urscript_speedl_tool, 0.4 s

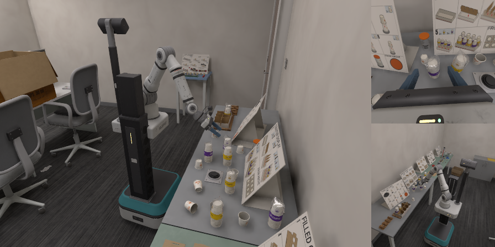R 199 664 1260, 76 63 -17, -21 0 -98, 74. Base. Camera 1606, -1 43 90, 100 1 0

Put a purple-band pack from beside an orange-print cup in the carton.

speedl(in_tool([-0.005, -0.004, 0.115, -0.01, 0.00, 0.00]), a=5)
rq_move(83)
set_base([0.000, 0.000, 0.000])
